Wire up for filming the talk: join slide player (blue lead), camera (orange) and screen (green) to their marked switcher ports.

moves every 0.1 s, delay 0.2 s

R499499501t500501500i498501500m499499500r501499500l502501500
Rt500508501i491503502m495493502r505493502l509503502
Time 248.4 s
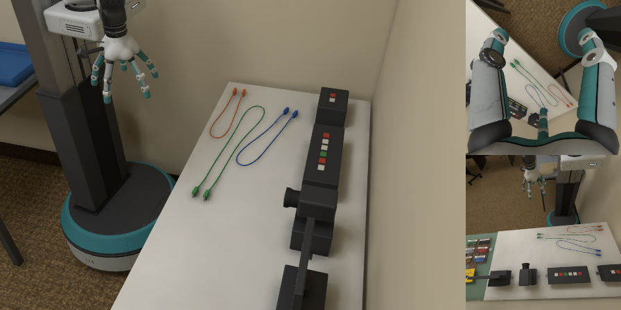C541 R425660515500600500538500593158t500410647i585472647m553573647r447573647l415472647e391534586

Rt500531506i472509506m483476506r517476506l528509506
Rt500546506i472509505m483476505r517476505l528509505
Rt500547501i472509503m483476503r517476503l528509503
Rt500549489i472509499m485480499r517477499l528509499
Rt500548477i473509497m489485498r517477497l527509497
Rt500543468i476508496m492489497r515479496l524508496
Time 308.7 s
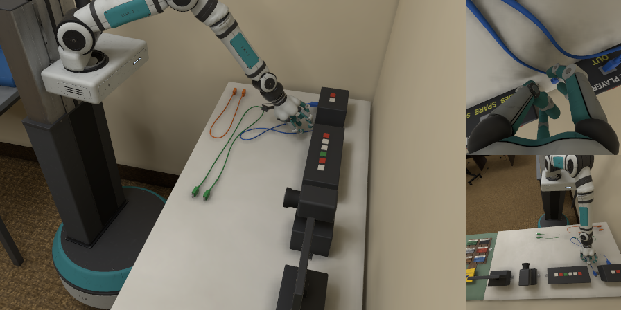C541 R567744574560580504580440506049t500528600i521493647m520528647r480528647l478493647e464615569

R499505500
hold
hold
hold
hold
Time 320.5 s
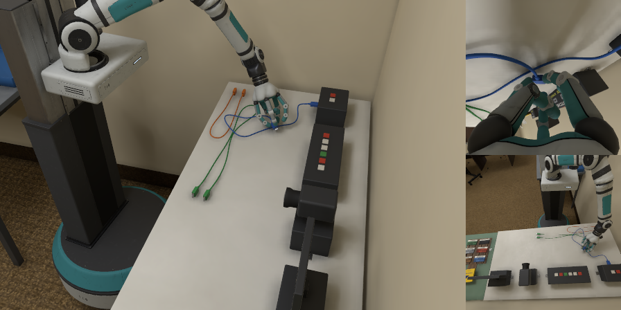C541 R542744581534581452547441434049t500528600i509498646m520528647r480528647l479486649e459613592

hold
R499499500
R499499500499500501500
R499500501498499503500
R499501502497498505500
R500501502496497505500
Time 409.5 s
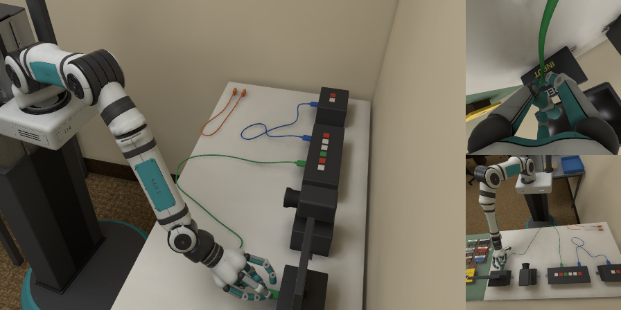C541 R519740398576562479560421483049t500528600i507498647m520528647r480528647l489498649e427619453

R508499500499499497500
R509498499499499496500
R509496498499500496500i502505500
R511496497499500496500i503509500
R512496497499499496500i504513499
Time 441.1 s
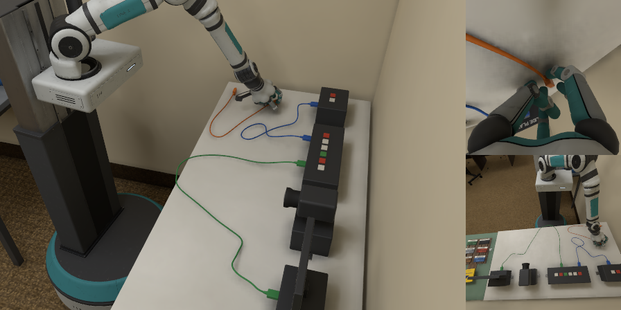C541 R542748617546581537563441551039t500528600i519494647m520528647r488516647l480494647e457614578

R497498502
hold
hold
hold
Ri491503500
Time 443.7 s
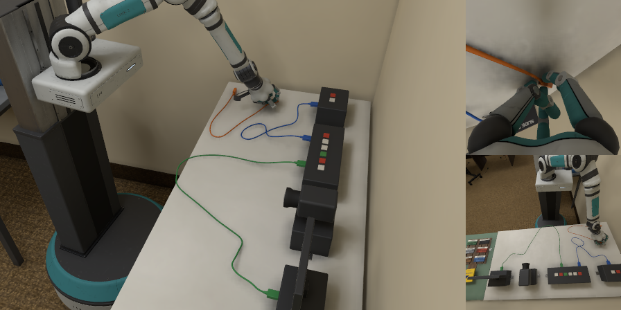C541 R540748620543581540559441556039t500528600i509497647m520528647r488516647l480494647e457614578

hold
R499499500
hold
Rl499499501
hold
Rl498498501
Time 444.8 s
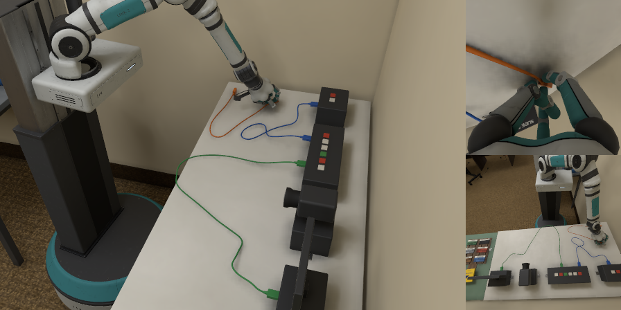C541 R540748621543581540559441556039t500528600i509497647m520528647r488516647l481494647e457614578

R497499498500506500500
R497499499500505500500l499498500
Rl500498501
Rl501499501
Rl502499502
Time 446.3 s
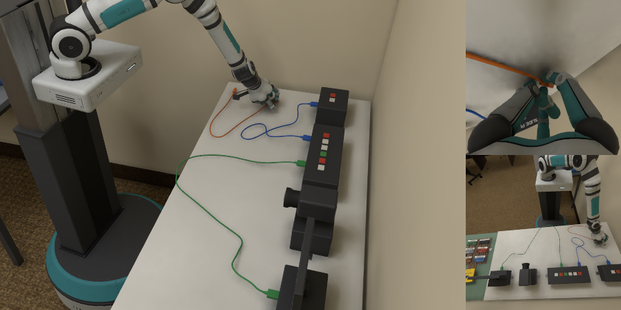C541 R540748620545581538562441552039t500528600i509497647m520528647r488516647l479493645e456613579

Rl511504500
Rl511504499
Ri498501499l511504499
Ri497502497l511503498
Ri495501495l513503496
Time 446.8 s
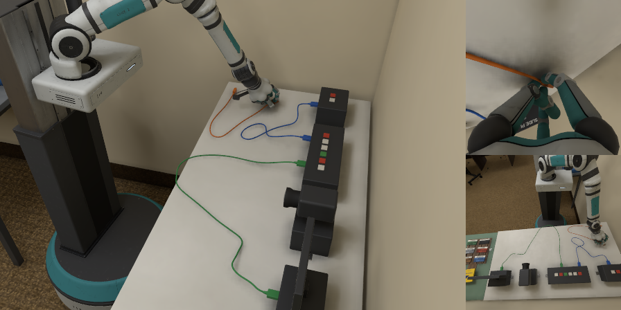C541 R540748620545581538562441552039t500528600i507498646m520528647r488516647l487496647e456613579

Ri491500493l516504492
Ri486499491l516504490
Ri481498489l512502491
Ri477497488l506500495
hold
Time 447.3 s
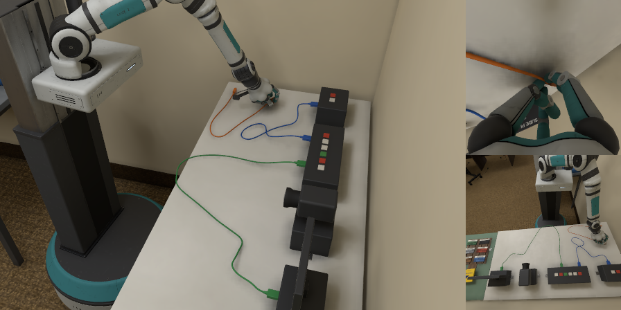C541 R540748620545581538562441552039t500528600i512499647m520528647r488516647l495498647e456613579

hold
hold
R499493499
R499487499
R498484497500501499500
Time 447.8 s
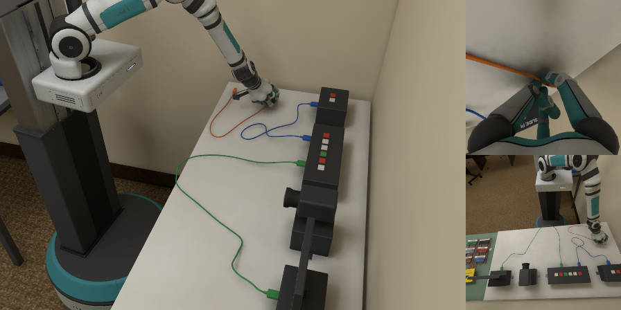C541 R540748620545581538562441552039t500528600i508497647m520528647r488516647l491496647e456613579

R497485494499502499500
R497487494
R497491494499501500500
R498494496
hold
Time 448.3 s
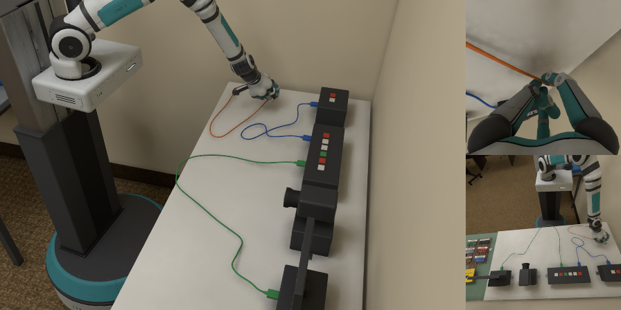C541 R539741618546581536563441551039t500528600i508497647m520528647r488516647l491496648e454607578

hold
R493497492499499499500
R487494483498498499500
R482494470497496499500
R479497459495493499500
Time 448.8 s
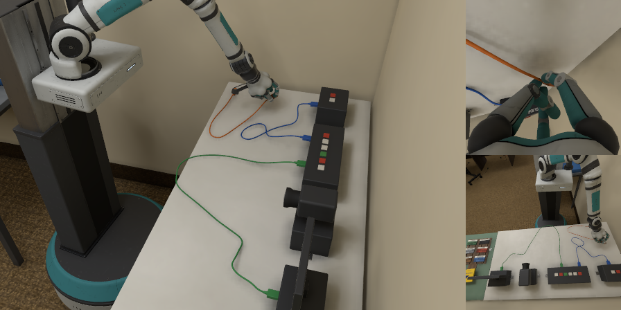C541 R538740616547581535562442552039t500528600i508497647m520528647r488516647l491496648e453605577

R478499452494492498500
R477499450494492498500
R476499450493491498500
R476499451493491497500
R476501451494492497500
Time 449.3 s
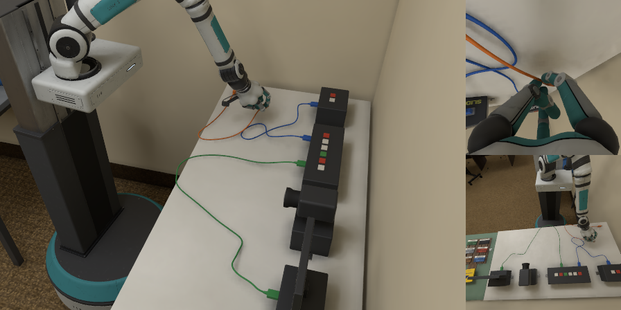C541 R528739594545583533554445564039t500528600i508497647m520528647r488516647l491496648e451597566

R477502451494492497500
R479504456494492498500
R483505463495493498500
R487508473496495498500
R491512483498497499500
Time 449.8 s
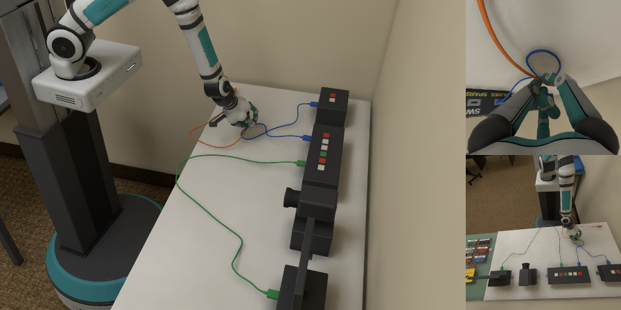C541 R515740568544584531539451578039t500528600i508497647m520528647r488516647l491496648e448593551

R496512493
R498510498
R499505500
hold
hold
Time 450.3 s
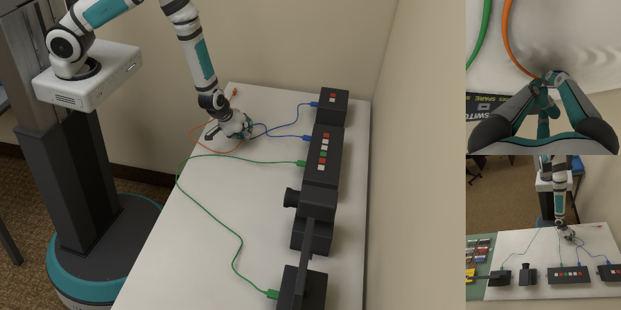C541 R512746560544585530534453581039t500528600i508497647m520528647r488516647l491496648e450597545

Ri511496501r492511500l490497501
Rl489496501
Ri512497501r493510500l489496501
Ri512497500l490497500
Ri506499500l496500499
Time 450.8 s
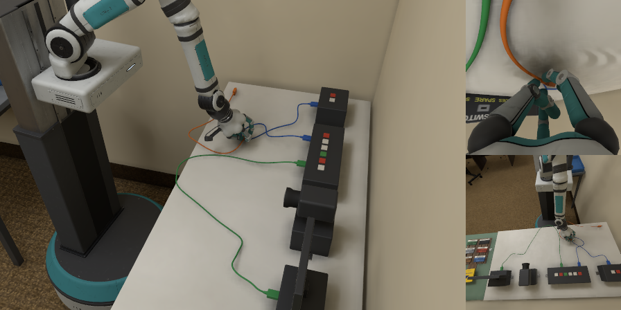C541 R512746560544585530535453581045t500528600i513494646m520528647r483523647l485494648e450597545

Ri502500500l499501499
hold
hold
hold
R501499498505502503500
R503500496511504506500
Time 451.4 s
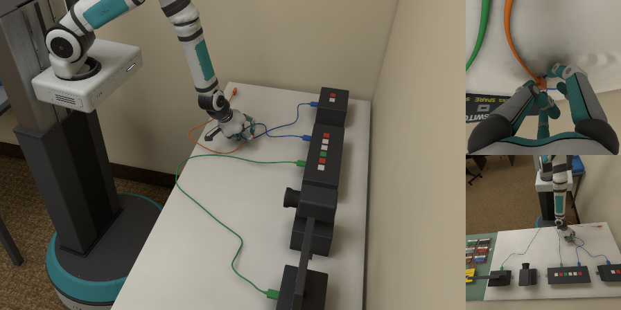C541 R512746560544585530535453581049t500528600i522493647m520528647r480528647l478493647e450597545

R503502495513505507500
R502502495513504507500
R501502497511503506500
R501502498507502505500
R499501498504501503500
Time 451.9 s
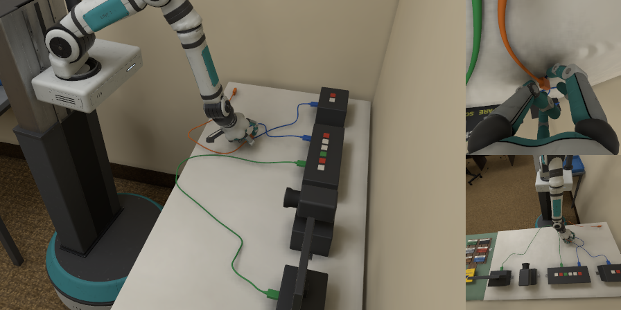C541 R513747559538582542544444570049t500528600i521493647m520528647r480528647l478493647e452601540

R499499499
hold
hold
Ri498501500m492489500l506502500
hold
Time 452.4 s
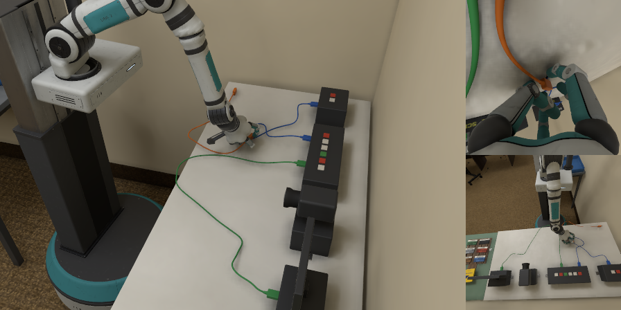C541 R514748558535581547549441565049t500528600i521493647m520528647r480528647l478493647e453603538

hold
Rl503501499
hold
hold
hold
hold
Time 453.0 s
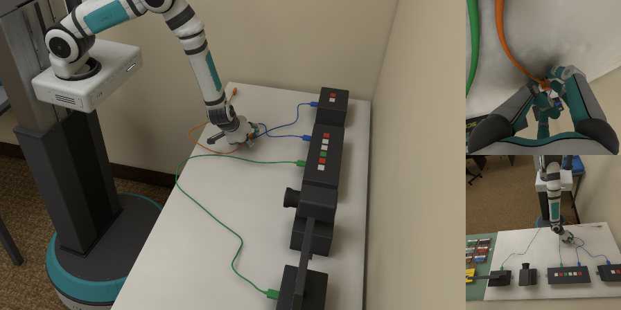C541 R514748558535581547548441565040t500528600i520494647m512517647r480528647l485495647e453603538

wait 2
R500499498
R501499498
R502499497
R502499497
hold
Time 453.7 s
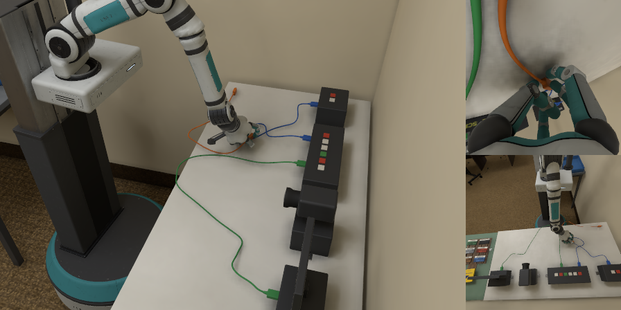C541 R514748558535581547549441565040t500528600i520494647m512517647r480528647l485495647e453603537

hold
hold
Rl506502500
hold
hold
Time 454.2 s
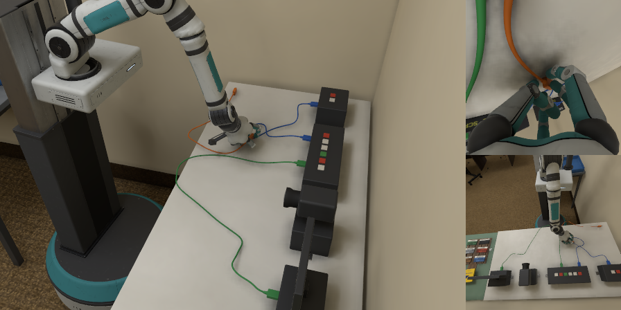C541 R515748557535581547548441565040t500528600i520494647m512517647r480528647l485495647e453604537

hold
hold
hold
hold
hold
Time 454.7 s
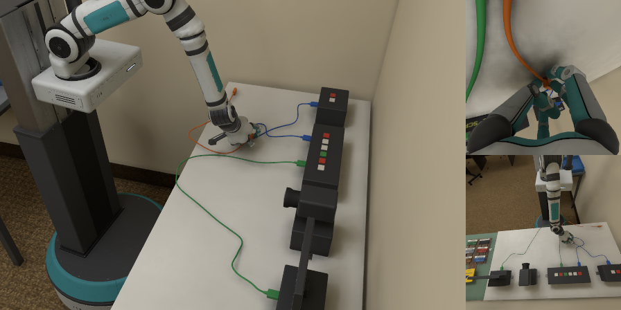C541 R515748557535581547548441565040t500528600i520494647m512517647r480528647l490497647e453604537

hold
R500499499
R502499497
R503499496
R502499497
R500499498
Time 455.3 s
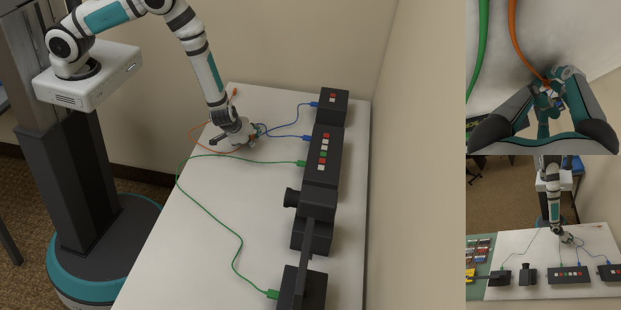C541 R516748557535581547549441565040t500528600i520494647m512517647r480528647l490497647e453604537

hold
R499499499
hold
hold
R500499499500503499500
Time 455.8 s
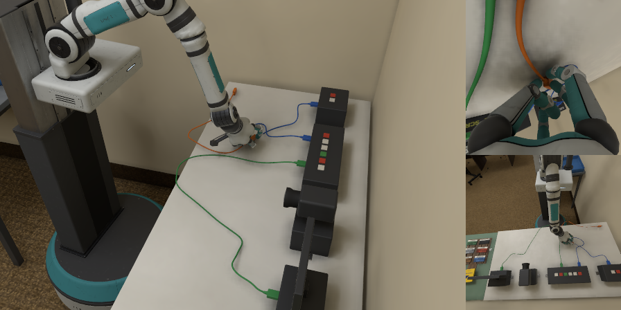C541 R516748556535581547548441565040t500528600i520494647m512517647r480528647l490497647e453604536

R500499499500506499500
R500499499500507500500
R500500499500508500500
R500500499500507500500
R500499499500506500500
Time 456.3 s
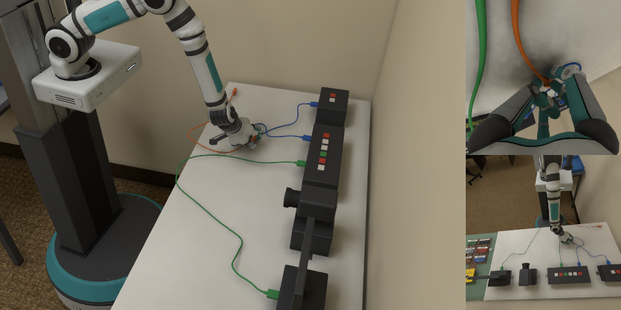C541 R517748556539581544554441560040t500528600i520494647m512517647r480528647l490497647e453604537

R500499499i500499500
R499499499
hold
Ri500499500
Ri500498500
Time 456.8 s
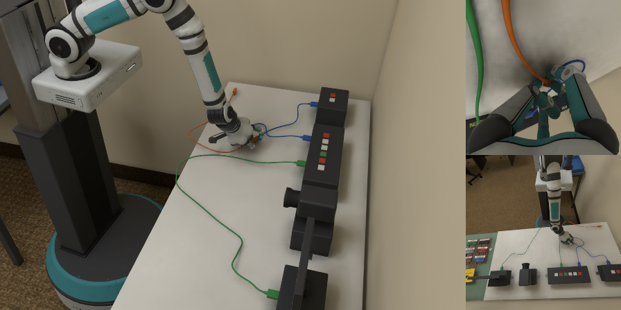C541 R518748555542581541558441556040t500528600i519494646m512517647r480528647l490497647e453603538

R500499499500501500500i500498501
R501499498500502500500
R502499498500503500500i501498501
R502499498
hold
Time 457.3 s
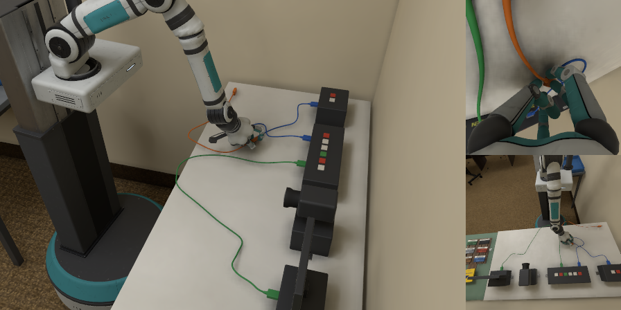C541 R518748555543581540559441555040t500528600i519494647m512517647r480528647l490497647e453603538

Ri500499500
R499500499500501499500
Ri500500499
R499500500500500500500i500500499
R499499500
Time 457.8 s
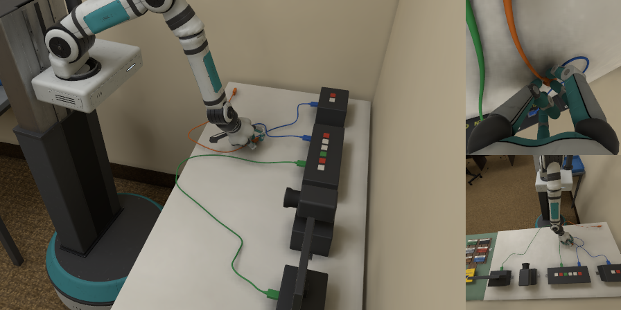C541 R519748554544581540560441554040t500528600i519494647m512517647r480528647l490497647e453603538

hold
Ri489504500l504501499
hold
Ri489504499l503501499
Ri491503498l502501499
